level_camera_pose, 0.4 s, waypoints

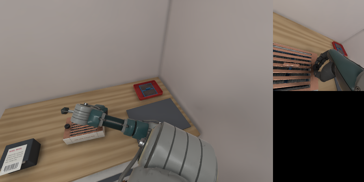R -211 610 405, 1 100 0, 19 -1 98, 17, tips 13 29 124, 24 63 125, 5 59 126, -10 43 56, -22 42 51. Base. Head -64 44. Camera 693, 0 69 72, 100 0 0
R447652351501600500519499598017t500500500i500500500m500500500r500500500l500500500 B500500500 E500500

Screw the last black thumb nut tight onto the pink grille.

R446652351500600500494500600023t500497500i500503500m500503500r499500500l501499501 B500500501
